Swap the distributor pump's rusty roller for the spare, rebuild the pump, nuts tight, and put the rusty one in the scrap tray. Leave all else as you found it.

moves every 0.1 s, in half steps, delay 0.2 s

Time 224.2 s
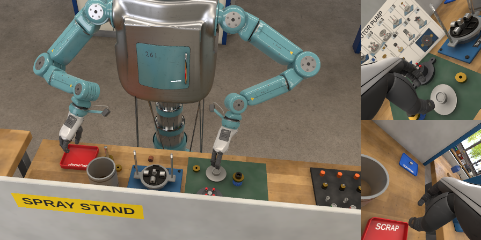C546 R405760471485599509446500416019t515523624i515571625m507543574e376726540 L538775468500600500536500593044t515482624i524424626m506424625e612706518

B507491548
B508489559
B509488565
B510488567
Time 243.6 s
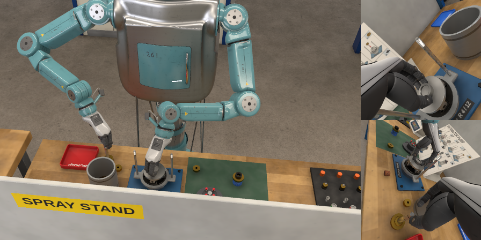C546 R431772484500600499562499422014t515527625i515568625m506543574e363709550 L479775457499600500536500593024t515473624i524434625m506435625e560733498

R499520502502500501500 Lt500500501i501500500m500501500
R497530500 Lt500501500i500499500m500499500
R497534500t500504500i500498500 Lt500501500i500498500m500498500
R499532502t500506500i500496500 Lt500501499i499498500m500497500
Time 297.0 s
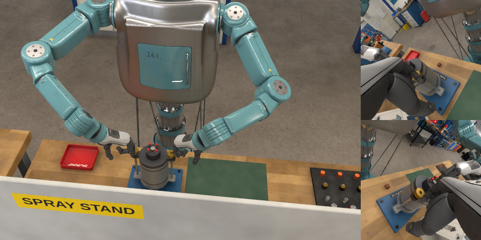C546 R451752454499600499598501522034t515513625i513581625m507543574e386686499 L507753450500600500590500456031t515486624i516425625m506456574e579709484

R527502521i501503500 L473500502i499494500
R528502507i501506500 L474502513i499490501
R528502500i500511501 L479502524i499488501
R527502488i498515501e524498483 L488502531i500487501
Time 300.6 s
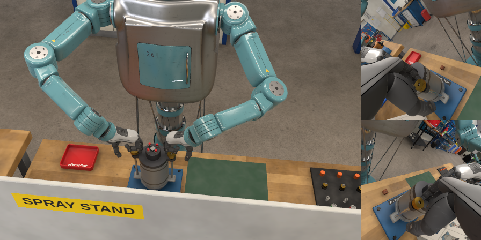C546 R458753456500600500597500524036t515513625i516586626m507543574e389687498 L501753455500600500590500456038t515486624i514412625m506456574e576710484

R473500492i499493500 L526500487i500508500
R472502503i500491500 L519502477i500510500
R474502517i502490500 L508500468i499510500
R479502529i503489500 L493498467
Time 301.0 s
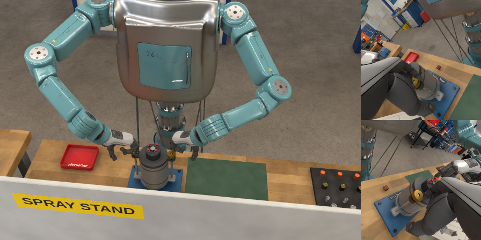C546 R454753453501600500597499524037t515513625i512588625m507543574e389687498 L506753455500600500589500455036t515487624i517415626m506456574e580709485

R490504541i503490500e478492515 L480498474i498502500e477490484
R506504543i503497500 L473498489i498499500
R520502529i502502501 L471500498i498496500
R527502514i501505501 L472502506i498492500
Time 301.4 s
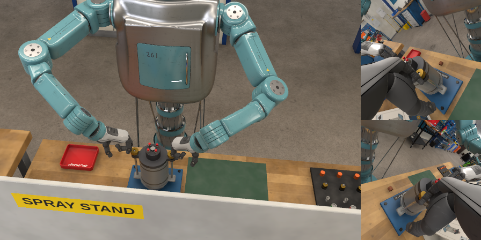C546 R450753457500600500597500522030t515513625i514574624m507543574e384686501 L505753449500600500590500456030t515487624i516426625m506456574e577708483

R529502502i500508501 L475502519i499490500
R527502491i499512501 L479502529i499488500
R525500481i498513501 L483502538i500488500
R523498480i496514501 L490502535i501493500
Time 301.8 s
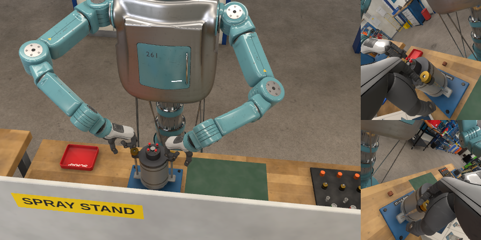C546 R454753461500600501597499524028t515513625i518570625m507543574e385686501 L500753449500600499590500456030t515486624i514427625m506456574e573708482

R524498483i495510500 Li502499500
R518502494 Li501503500
Ri499497500
Ri500495500 Li500503500
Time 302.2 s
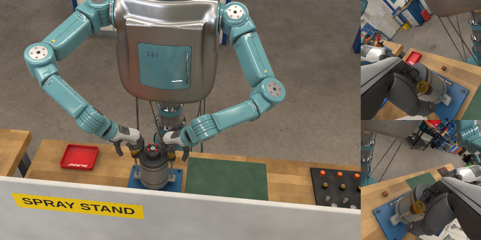C546 R460753458500600500597500524036t515513625i515585626m507543574e389687498 L498753454500600500590500456036t515486624i515416625m506456574e574709483

Ri501495500
R500500500
R502500501t500504500i500496500 L497500500t500495500i500505500
R506500502i500495500 L493500502
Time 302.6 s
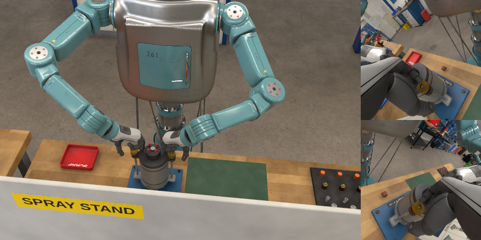C546 R460753459500600500597500524034t515513625i515581626m507543574e389687498 L498753454500600500590500456034t515487624i515419625m506456574e574709483

R509500502499500502500i500495500 L492502504
R509500502t500504500i500494500 L492502504t500496500i500504500
R509500502t500504500i500494500 L492500504
R506500502t500504500i500494500 L495500503t500497500i500504500
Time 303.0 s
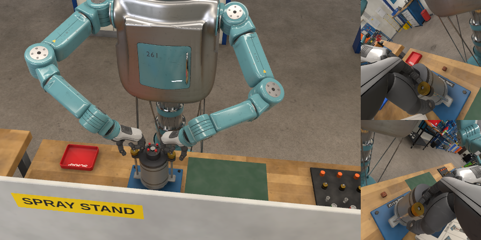C546 R461753459500600500597500524028t515516625i515576626m507543574e390687498 L497753455500600500590500456028t516482624i515423625m506456574e573710483

Rt500505500i500494500 L496500502t499497500i500503500
Rt500505500i500494500 Lt499496500i500503500
Rt500505500i500494500 Li500504500
Rt500505500i500494500 Lt500496500
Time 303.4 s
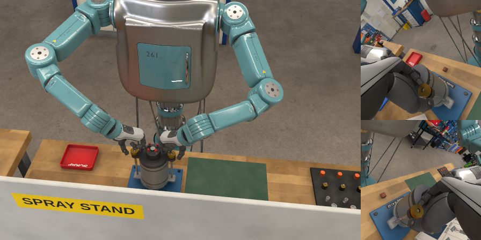C546 R462753459500600500597500524019t515522625i515569626m507543574e390687497 L495753456500600500590500456022t515479624i515428625m506456574e573710482

Rt500506500i500499500 Lt500496500i500503500
Rt500506499 Lt500496500i500503500
Rt500501499i501495499 L500500500t500496500i500503500
Rt500506498i501489497m500500499 Lt500496500i500504500
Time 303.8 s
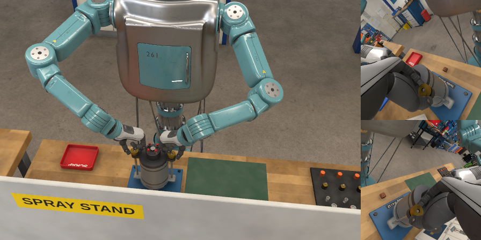C546 R463753459500600500597500524013t515527625i515566626m507543574e390687497 L495753456500600500590500456016t515475624i515431625m506456574e573710482

Rt501511497i503483495m500500497 Lt500496500i500499500
R500500500500506500500t501516496i503480494 L500500500500506500500t500498499i500502499
R498500499500518500500m500500497e488488506 L500500500500518500500t501492498i501509498m500500498
R498500499500530500500i502483495m500500497 L500500500500530500500t501487496i502515496m500500497
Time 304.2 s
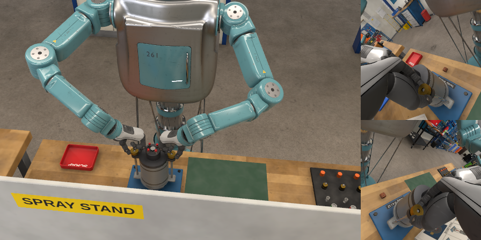C546 R463753459500600500597500524011t515528624i515564626m507544573e390687497 L495753456500600500590500456012t515471625i515432625m506456574e573710483

R498500499500536500500m500500497 L500500500500536500500t501486496i502515496m500500497
R497500500500538500500t502516495i503482494m500500497 L500500500500538500500i502515496m500500497
R497500500498540499500 L500500500500540500500m500500497
R500500500498542499500t503515496m500500497 L500500500500540500500m500500497
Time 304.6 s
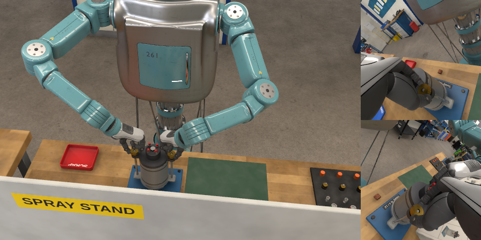C546 R463753459499600500600501502010t515528624i515564626m507544569e387684499 L495753455500600500578500437010t515470624i515433625m506456571e568709480

R500500500500540500500e491468505 L500500500500540500500m500500497
R499500502501540498500m500500497 L500500500500540500500
R499500502500540500500 L500500500498538499500m500500497
R499500502500540500500m500501498 L500500500498538499500
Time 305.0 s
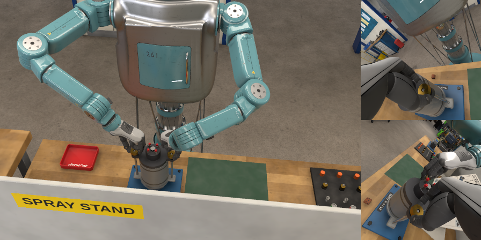C546 R463753459500600500596500473010t514528624i516564626m507544566e384680501 L495753455499600500555501417010t515470624i515433625m506456567e561707478

R499500502500540500500 L500500500500540500500m500500497
R499500502500540500500 L500500500500540500500e466476488
R499500502500540500500 L500500500498540499500e468466485
R499500502500542500500t506515496m500500499 L500500500498540499500m500499499e470462486
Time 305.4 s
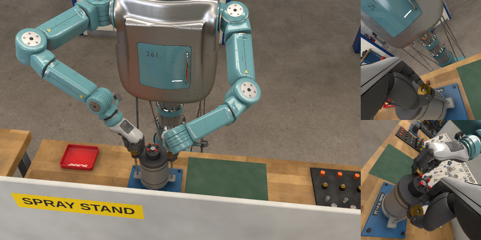C546 R463753459500600500584500446011t513529624i516564626m507545564e383676501 L495753455499600500529501404010t515470624i515433625m506456564e553704476

R499500502500542500500 L500500500500538500500
R499500502500536500500 L500500500500532500500e472478493
R499500502500526500500 L500500500498524499500
R499500502500518500500t508516496 L500500500498518499500
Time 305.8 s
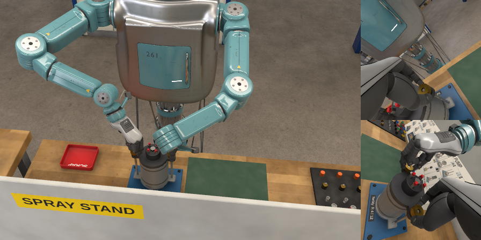C546 R463753459500600500565500424011t512529624i516564626m507545563e382681502 L495753455499600500501500400011t517470624i515433625m506455563e546698474

R499500502500514500500 L500500500500514500500t497487496
R499500502502514501500 L500500500500512500500
R500500500500496500500 L499500502500496500500
hold
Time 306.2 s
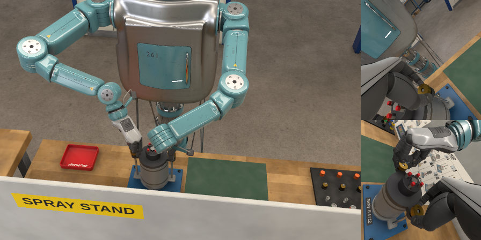C546 R463753459501600499556499417011t512528624i516564626m507545563e382684502 L495753455499600500489500401011t518470624i515433625m506455563e543695473

Rt509516495i501483494
hold
hold
Rt504509498i501491498 L499498502500512500500e490488497
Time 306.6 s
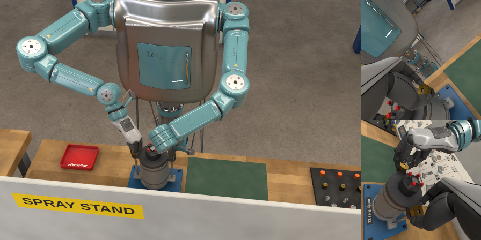C546 R463753459501600499558499418011t513528624i516564626m507545563e382684503 L495753455499600500491500400011t517470624i515433625m506455563e543696473

Rt500501500i501500500 L498498503498524499500
Rt500499500i501501500 L496498502498532499500t496486496e476484499
R499498502t500499500i500502500 L499498502500538500500
R499488502t501498500i500502500 L499498502500540500500e476480499
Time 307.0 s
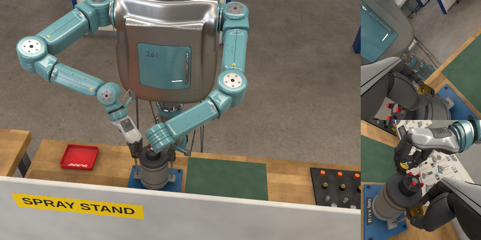C546 R463753459501600500558499418012t513527624i515564626m507545563e382683503 L495753455500600500483500401011t517470624i515434625m506455563e542694473

R497478500t501497500i500502500 L499500502501540498500
R494466501t501494500i500507499m500499504 L499500502501540498500
R490460500t501496500m500498507 L500498500500536500500e484488500
R486472502t501498500i499504500m500498507 L500498500500528500500
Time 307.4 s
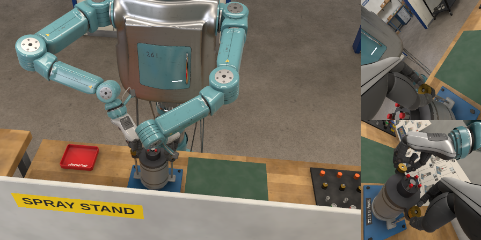C546 R463750459501600499558499418017t513524624i516568626m507545563e382682503 L495753456500600500453500412010t517470624i515434625m506455563e536691473

R482490503t501500500i499500500m499500506 L500500500500520500500
R478498503i500499500m499501505 L499500502500514500500
R506500499 L500500500500496500500t494487496i503514496
hold
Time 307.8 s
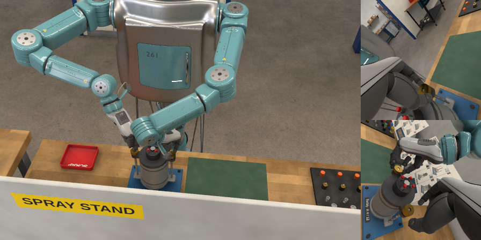C546 R459745460501600499557499418021t514521624i515573626m506543571e379679505 L495753456500600500438500422010t517469624i515434625m506455563e534689473

hold
hold
hold
R502490501 Lt496492498i501509498
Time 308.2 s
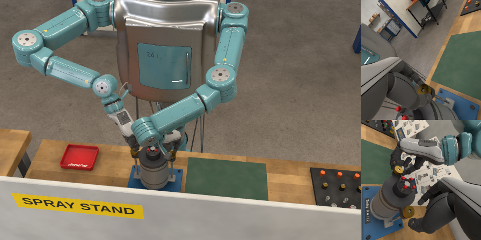C546 R461745460501600499558499418021t515521624i516572625m506544574e379679504 L495753455500600500441500420010t517469624i515434625m506455563e534690473

R505478507500496500500t501502500i500498500 Lt499499500i500502500
R511472522500480500500t501504499i500496499 Lt500501500i500499500
R519476538500462500500t500501500i499498500 L500498500t500501500i500499500
R529488554500444500500t500504499i500496499 L500488500t500502500i501498500
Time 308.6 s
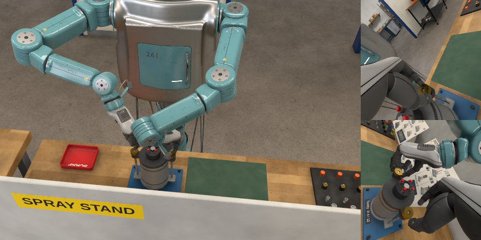C546 R461742461501600499560499420020t515522624i516572625m506544574e379678505 L495753456500600500441500420011t517470624i515433625m506455563e534690473

R537500563502432501500t501509498i501491498m500500497e508476493 L500474500t499502500i500498500e504476495
R535512561502428501500t500501500i500498500m500500501e516478487 L503460500t500504500i500496500e508462493
R532524556500430500500t500496501i500503501e521492483 L507454501500496500500t500505500i500497500m500501503e516464492
R529542551500442500500i499506501 L519466505500472500500t499504500i500499500m500501507e540482491
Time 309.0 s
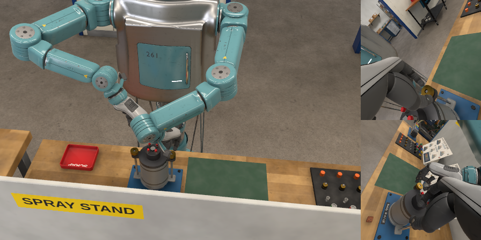C546 R468740473500600500588500452010t516529623i516565624m506543572e379673505 L495749456500600500440500420015t517473624i515431625m506455563e534687473

R524558544500460500500t500497501 L531484506500446500500t499503500m500502507e563498491
R519578531500480500500 L541502507500432500500m500500506e581506495
R511594519 L545512508502428501500t499503500i500498500m500500505e592512499
R505602509 L547514509502426501500t499508500i500492500m500500502e600514506
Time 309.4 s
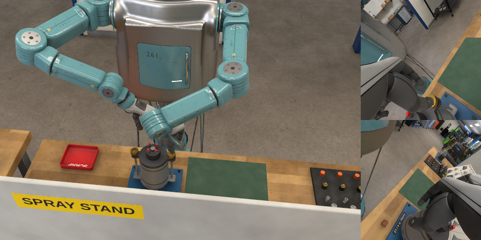C546 R473750483500600499599500487018t515523624i515570625m506543574e384675501 L499743456500600499463499407020t516477624i515429625m506457570e543683471

R502600504 L547514509503424500500t500513500i500487500m500500502e601512514
R500592500500500500500 L548514507500424500500t500517500i500483500e602512522
R500582500 L548516510500426500500t500518500i500482500e605510532
R500560500 L548516510502426501500t500519500i500482500e603506538
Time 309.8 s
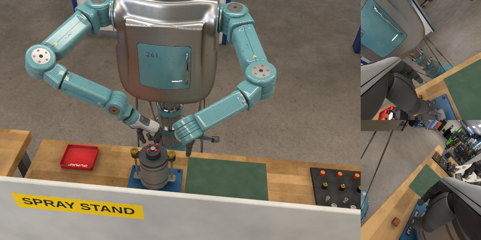C546 R474772485500600500599500488018t515524625i515571625m506544575e388688499 L509746458500600500518500402034t515487625i515419625m506457573e563685472

R500536500 L547514509502426501500t500517498i500485498e599502546
R498516499 L548516510500424500500i500491498e596500553
L548516510500424500500e591496559
L548514510500426500500
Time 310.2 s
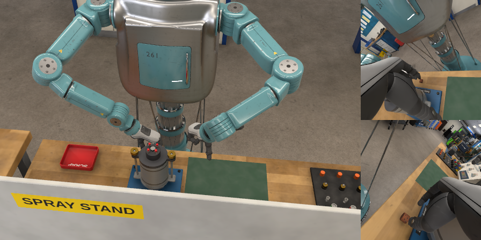C546 R474783484500600500599500489018t515524625i515571625m506544575e391696499 L520750460500600500568500426067t515509624i515397624m506457574e585686480

L547514509502426501500
L547516509502426501500
L548516510500426500500
L548514510500426500500
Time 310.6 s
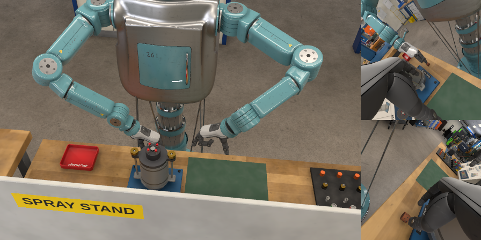C546 R474783484500600500599500488018t515524625i515571625m506544575e391697499 L530753462500600500597500474072t515512623i515395624m506457574e603685494

L547514509499426502500
L542514508499430502500
L538512507500440500500
L526508506500456500500
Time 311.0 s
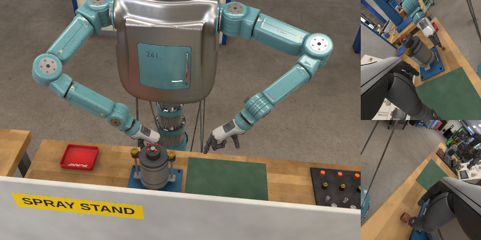C546 R474783484500600500599500488018t515524625i515571625m506544575e391697499 L539756464500600500598500522072t515512623i515395624m506457574e615684509

L516504502500472500500
L507502501500486500500
hold
hold
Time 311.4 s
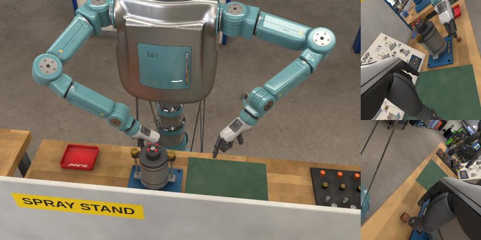C546 R474783484500600500599500488018t515524625i515571625m506544575e391697499 L545758465500600500584500555072t515512623i515395624m506457574e619683517

hold
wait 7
R499512502500496500500
R498526503500494500500
R496538502500494500500
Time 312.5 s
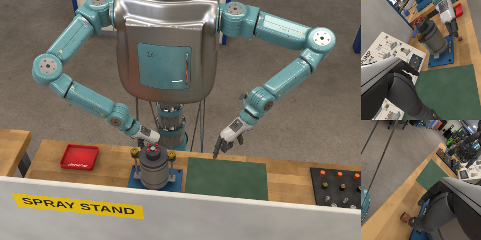C546 R474783484500600500599500488018t515524625i515571625m506544575e391697499 L545758465500600500583500555072t515512623i515395624m506457574e619683518

R496544502t500504500i500499500
R497538500t500506500i500497500
R500528500t500506500
R500516500t500505500i500496500
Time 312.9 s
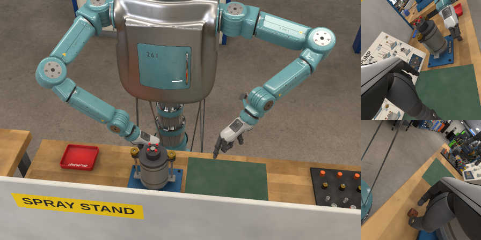C546 R473792485500600500600500492016t515525625i515570625m506544575e394699498 L545758465500600500583500555072t515512623i515395624m506457574e619683518

Rt500504500i500496500
Rt500504500
Rt500505500i500496500
Rt500505500i500496500
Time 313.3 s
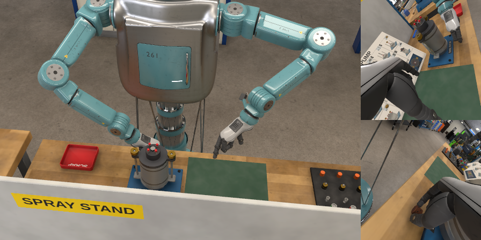C546 R474795485500600500600500492009t515531625i516567625m506543574e395702498 L545758465500600500583500555072t515512623i515395624m506457574e619683518

Rt500501499i500499500
Rt500505498i500496499m500500499
Rt501509497i501492498m500500497
Rt500510497i501490497
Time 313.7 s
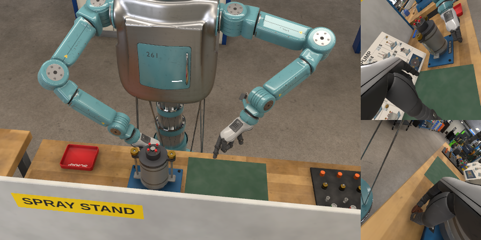C546 R474794485500600500600500492006t515533625i515565626m506543574e395702498 L545758465500600500583500555072t515512623i515395624m506457574e619683518

Rt500510497i501489497m500500497
Rm500500497
Rt501510497m500500497
Rm500500497
hold
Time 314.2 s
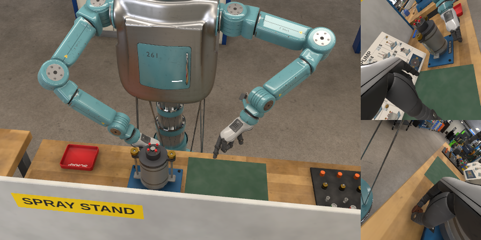C546 R474795485500600500600500492004t515534624i515564625m506544571e395702498 L545758465500600500583500555072t515512623i515395624m506457574e619683518

Rm500500497
hold
Rm500500497
R500492500
R500482500m500501497
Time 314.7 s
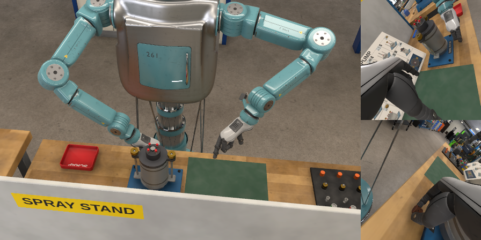C546 R474795485500600500600500492004t515534624i515564625m506544566e395702498 L545758465500600500583500555072t515512623i515395624m506457574e619683518

R491468498
R478454498500504500500
R453460501501510498500
R422478502501518498500 L502500501
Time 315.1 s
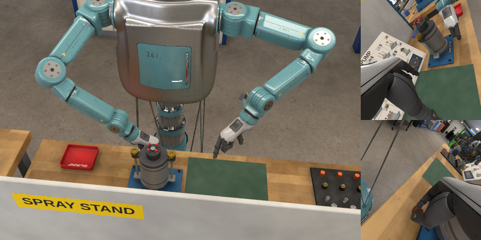C546 R473791485500600500600500492005t515534624i515564625m506545563e393699499 L545758465500600500583500555072t515512623i515395624m506457574e619683518

R403494502502522501500
R401496503502524501500 L500500500
R401496503500524500500
R401498503500522500500e441486571
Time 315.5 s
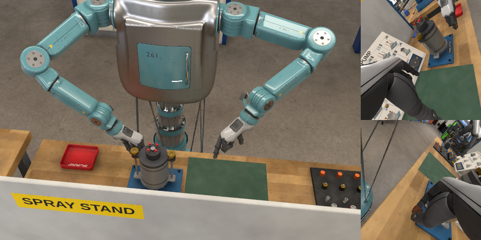C546 R455785485500600500598500478005t515534624i515564625m506545563e380694507 L545758465500600499583500555072t515512623i515395624m506457574e619683518

R399498502502522501500e446492577
R399498502500524500500e452490577
R399498502500524500500e459492577
R399498502502522501500e466492575
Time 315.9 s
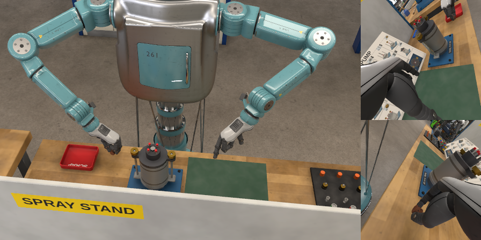C546 R434784486500600500592500461005t515534624i515564625m506545563e367691522 L545758465500600499583500555072t515512623i515395624m506457574e619683518

R405496501502520501500e475490564
R413498503500520500500e482490552
R432498499499516502500
R456498501500510500500
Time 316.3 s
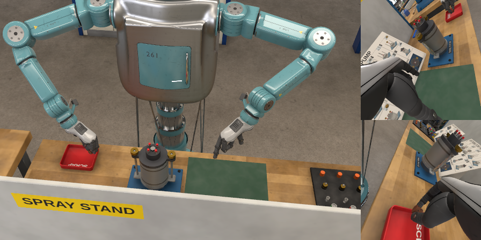C546 R413784486500600501585500447005t515534624i515564625m506545563e359689538 L545758465500600500583500555072t515512623i515395624m506457574e619683518

R477500500500506500500
R490500500
hold
hold
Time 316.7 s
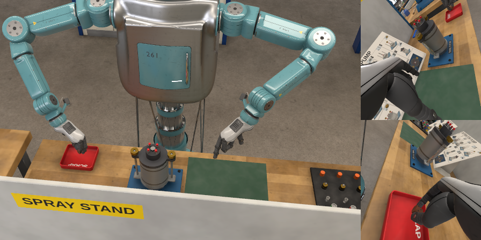C546 R404783486500600500581500441005t515534624i515564625m506545563e357688544 L545758465500600499583500555072t515512623i515395624m506457574e619683518

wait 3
R501502498
R502512501
R502522501
R502532501
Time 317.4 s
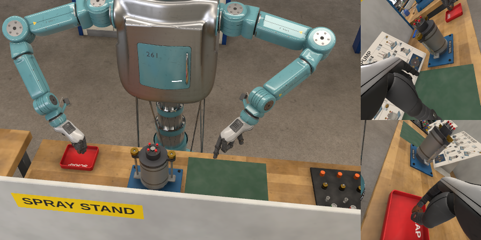C546 R404784486500600500581500441005t515534624i515564625m506545563e357688544 L545758465500600500583500555072t515512623i515395624m506457574e619683518

R500538500
R500534500
R499526502t500507498i501492498
R500512500t500502499i500497499
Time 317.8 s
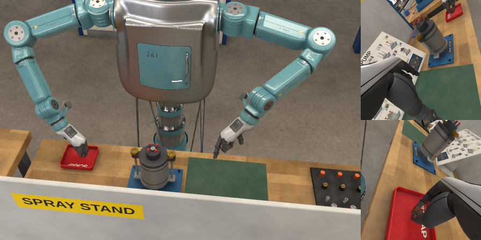C546 R405790486500600500581500441005t515534624i515564625m506545563e358692542 L545758465500600500583500555072t515512623i515395624m506457574e619683518

Rt500499500i500501500
R500500500t500499500
Rt500499500i500502500
Rt500498500i500502500
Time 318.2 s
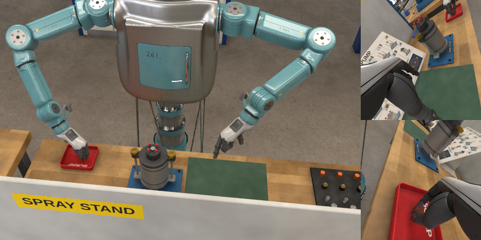C546 R405793486500600500581500441007t515533624i515565625m506545563e359694541 L545758465500600500583500555072t515512623i515395624m506457574e619683518

Rt500492500i500506500m500500502
Rt500492500i500505500m500499506
Ri500502500
Rm500500506
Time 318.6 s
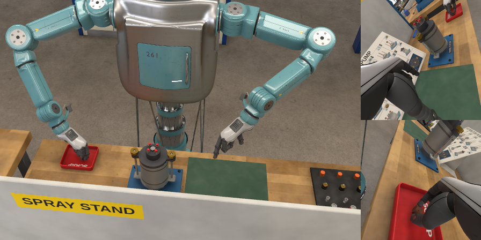C546 R405794487500600500581500441011t515530624i515568625m506545563e359694541 L545758465500600500583500555072t515512623i515395624m506457574e619683518

Rm500500506
hold
R500498500
R500488500m500500502
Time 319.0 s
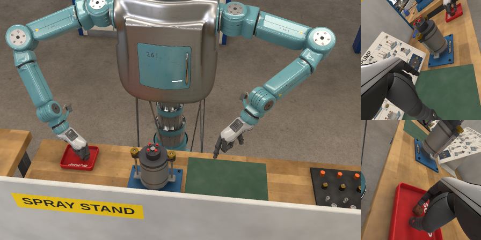C546 R405794487500600500581500441018t515524624i515571625m506544570e359694541 L545758465500600500583500555072t515512623i515395624m506457574e619683518

R500476500t500497500i500502500m500500501
R500458500t500491500i500508500
R500442500t500486500i500513500
R500422500t501483500i500516500
